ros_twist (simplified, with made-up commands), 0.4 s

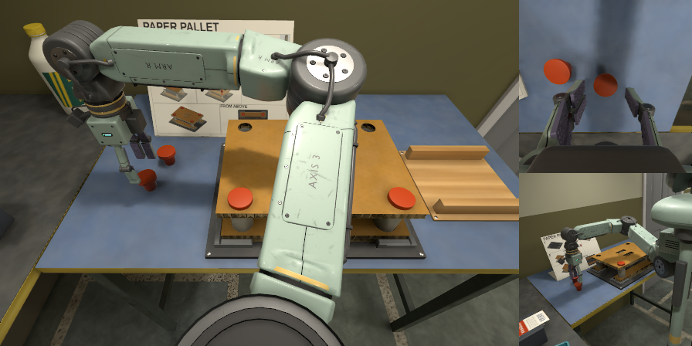R 621 267 83, -1 0 -100, -100 1 1, 64. Base. Head 0 49. Camera 234 0 495, 66 0 -75, 0 -100 0

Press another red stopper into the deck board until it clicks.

twist: {linear: {x: -0.002, y: 0.000, z: -0.007}, angular: {x: 0.00, y: 0.00, z: 0.00}}
gripper: {position: 0.064}
cmd_vel: {linear: {x: 0.000, y: 0.000}, angular: {z: 0.000}}
head: {pan: 0.00, tilt: 0.00}
